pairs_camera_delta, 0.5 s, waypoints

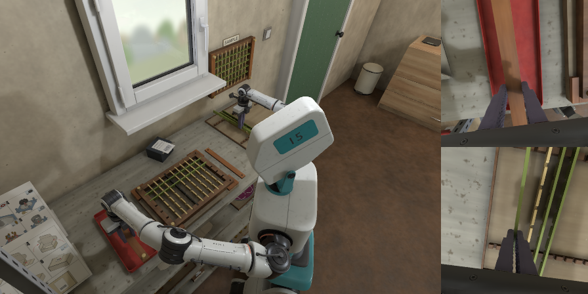R 129 -134 1675, -3 73 68, 68 -49 55, 5. L -384 373 1092, -3 72 69, 71 -48 52, 29. Base. Camera 1147, 2 -72 -69

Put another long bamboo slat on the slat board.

R: position x=+3 y=+18 z=+34 rotation rx=+1.0 ry=+1.6 rz=+1.6 grip=-5 | L: position x=+0 y=+0 z=+0 grip=-29 | base forward=+0 left=+0 turn_left=+0.0
